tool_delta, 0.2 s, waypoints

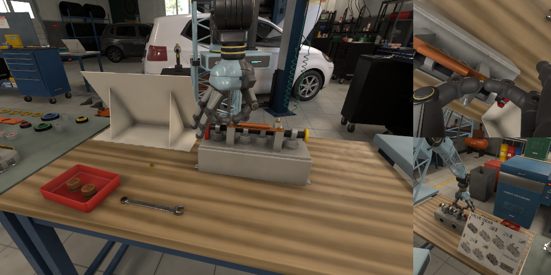R 70 234 529, 3 100 1, -96 3 -28, 6, tips 0 -16 158, 30 100 174, 0 13 159, -30 102 173. Base. Camera 394, 0 47 88, 100 0 0

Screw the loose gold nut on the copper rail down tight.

R501499501500500499494t500501499i500500501m500498499r500499500 B500500500
